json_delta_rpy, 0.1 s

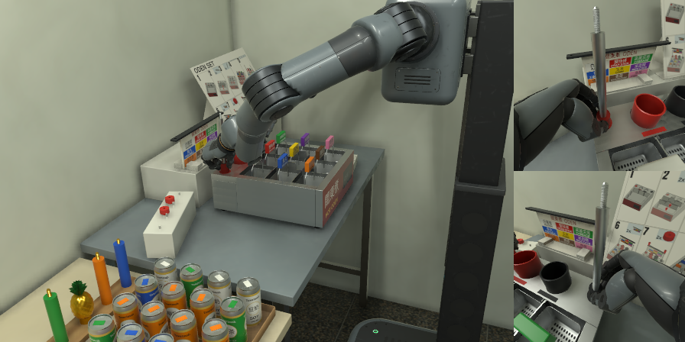R 592 -213 161, -3 51 -86, 100 6 0, 17, tips 16 29 123, 25 64 125, 6 61 124, -14 43 57. L 596 71 158, 3 -52 -85, -100 -6 0, 17, tips 17 -31 123, 25 -66 124, 6 -63 124, -14 -43 56. Base. Camera -81 1285 741, 39 -83 -40, -91 -40 -5

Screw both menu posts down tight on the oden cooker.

{"right": {"grip": 0.03}, "left": {"grip": 0.03}}
